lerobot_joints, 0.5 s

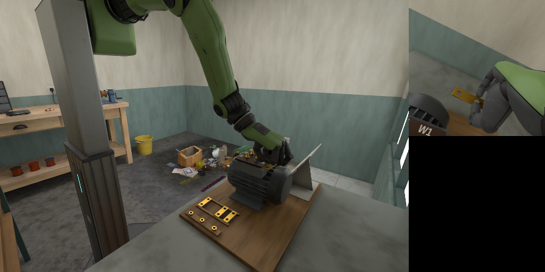R joints -64 75 88 -46 159, 167 -674 214, 18 -16 -97, -4 -99 16, 6, tips 18 32 107, 18 60 108, 6 45 63, -10 43 56. Torso joints 944. Base. Camera -321 -852 469, 70 64 -32, 67 -74 -1
{"j1.pos": -64.0, "j2.pos": 75.4, "j3.pos": 87.6, "j4.pos": -46.1, "j5.pos": 159.4, "grip.pos": 6, "thumb_x.pos": 18.1, "thumb_y.pos": 31.5, "thumb_z.pos": 106.8, "index_x.pos": 18.2, "index_y.pos": 60.0, "index_z.pos": 108.4, "middle_x.pos": 6.3, "middle_y.pos": 44.6, "middle_z.pos": 62.9, "ring_x.pos": -10.1, "ring_y.pos": 42.7, "ring_z.pos": 55.8, "t1.pos": 943.5, "forward.pos": 0.0, "left.pos": 0.0, "turn_left.pos": 0.0}

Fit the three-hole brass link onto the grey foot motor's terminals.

{"j1.pos": -54.8, "j2.pos": 70.6, "j3.pos": 101.5, "j4.pos": -57.6, "j5.pos": 150.5, "grip.pos": 0, "thumb_x.pos": 17.5, "thumb_y.pos": 35.3, "thumb_z.pos": 103.8, "index_x.pos": 19.4, "index_y.pos": 53.4, "index_z.pos": 105.1, "middle_x.pos": 6.4, "middle_y.pos": 44.6, "middle_z.pos": 62.8, "ring_x.pos": -10.0, "ring_y.pos": 42.7, "ring_z.pos": 55.8, "t1.pos": 943.5, "forward.pos": 0.0, "left.pos": 0.0, "turn_left.pos": 0.0}
